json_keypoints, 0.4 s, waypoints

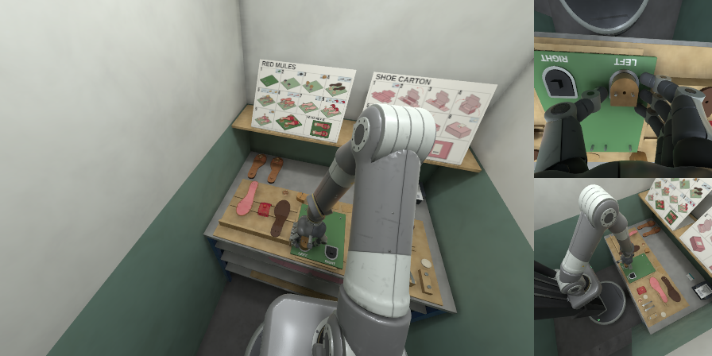R 450 54 855, -1 2 -100, 15 99 2, 55, tips 0 -39 176, 30 36 178, 0 39 179, -30 34 177. Base. Camera 19 169 1711, 67 10 -73, 15 -99 0
{"arm": {"points": [451.4, 51.5, 975.0, 444.1, 17.5, 854.2, 455.4, 91.4, 855.9], "thumb": [0.0, -38.8, 175.6], "index": [30.3, 35.6, 178.0], "middle": [0.0, 39.3, 178.6], "ring": [-30.3, 33.6, 177.4]}, "base": [0.0, 0.0, 0.000]}

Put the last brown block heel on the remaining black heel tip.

{"arm": {"points": [451.5, 51.5, 981.9, 444.0, 16.9, 861.1, 455.5, 92.0, 862.8], "thumb": [0.0, -41.4, 175.6], "index": [30.3, 37.9, 177.9], "middle": [0.0, 38.8, 178.6], "ring": [-30.3, 37.8, 177.7]}, "base": [0.0, 0.0, -0.001]}
